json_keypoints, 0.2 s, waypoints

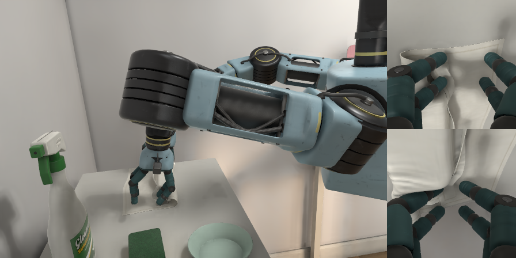R 626 34 25, 37 4 -93, 70 64 31, 17, tips 19 -17 131, 19 17 131, -19 17 131, -19 -17 131. L 493 205 25, 13 11 -98, 77 61 17, 45, tips 19 47 131, 19 -13 131, -19 -14 131, -19 47 131. Base. Camera 37 694 399, 52 -80 -29, -85 -53 -7
{"right": {"points": [581.1, 29.1, 136.6, 613.0, 22.5, 19.6, 639.2, 46.5, 31.3], "thumb": [18.5, -16.7, 130.7], "index": [18.6, 17.0, 130.8], "middle": [-18.6, 17.3, 130.6], "ring": [-18.6, -16.9, 130.8]}, "left": {"points": [476.8, 191.4, 143.4, 517.8, 224.3, 30.8, 467.9, 184.8, 19.6], "thumb": [18.5, 47.3, 131.1], "index": [18.6, -13.5, 130.8], "middle": [-18.6, -13.5, 131.1], "ring": [-18.6, 46.7, 131.0]}, "base": [0.0, 0.0, 0.000]}

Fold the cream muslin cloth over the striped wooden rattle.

{"right": {"points": [581.6, 26.0, 161.0, 612.3, 19.7, 43.6, 639.0, 44.1, 55.5], "thumb": [18.5, -17.4, 130.8], "index": [18.6, 16.5, 130.8], "middle": [-18.6, 16.3, 130.6], "ring": [-18.6, -17.0, 130.7]}, "left": {"points": [476.9, 187.8, 166.5, 518.0, 220.9, 53.9, 468.1, 181.2, 42.7], "thumb": [18.5, 46.7, 131.2], "index": [18.6, -13.8, 130.9], "middle": [-18.6, -13.7, 131.1], "ring": [-18.6, 46.9, 130.7]}, "base": [0.1, 0.0, 0.000]}
